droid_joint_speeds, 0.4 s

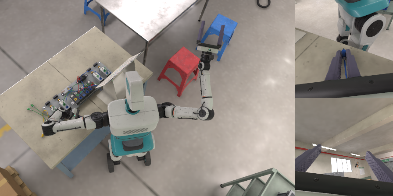R joints 38 144 -18 104 -16 -25 -14, 383 -534 861, 74 -25 62, -13 -96 -23, 128. L joints 64 94 -111 104 141 -68 47, 181 317 24, -25 -79 -56, -95 31 -1, 14. Torso joints 390. Base. Camera -562 187 1995, 41 -18 -90, -19 -98 10

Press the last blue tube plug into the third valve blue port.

[0.00, 0.00, 0.00, 0.00, 0.00, 0.00, 0.00, 0.00, 0.23, 0.18, 0.35, 0.21, -0.14, -0.40, -0.69, 1.00, 0.000, 0.000, 0.000, 0.000]
